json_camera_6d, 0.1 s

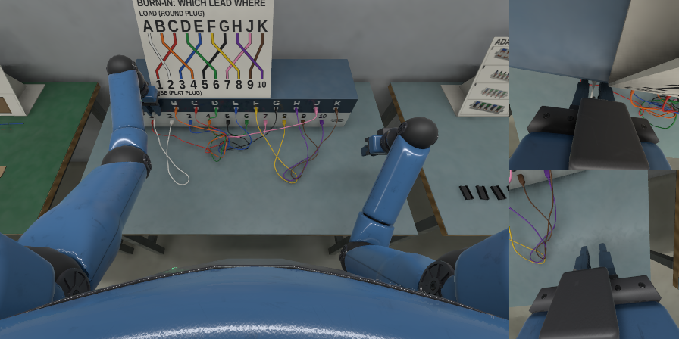R 368 -58 758, 0 10 99, 100 0 0, 21. L -375 -219 886, 0 29 96, 100 0 0, 21. Base. Head 0 62. Camera 803, 0 -47 -88
{"right": {"position": [0.368, -0.058, 0.758], "rotation": [0.000, -0.995, 0.102, 1.000, 0.000, 0.000], "gripper": 0.021}, "left": {"position": [-0.375, -0.219, 0.886], "rotation": [0.002, -0.956, 0.292, 1.000, 0.003, 0.003], "gripper": 0.021}, "base": [0.000, 0.000, 0.000], "head": [0.001, 1.081]}

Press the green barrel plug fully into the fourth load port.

{"right": {"position": [0.368, -0.058, 0.758], "rotation": [0.000, -0.995, 0.102, 1.000, 0.000, 0.000], "gripper": 0.021}, "left": {"position": [-0.380, -0.214, 0.866], "rotation": [0.002, -0.958, 0.288, 1.000, 0.003, 0.003], "gripper": 0.021}, "base": [0.000, 0.000, 0.000], "head": [-0.001, 1.081]}
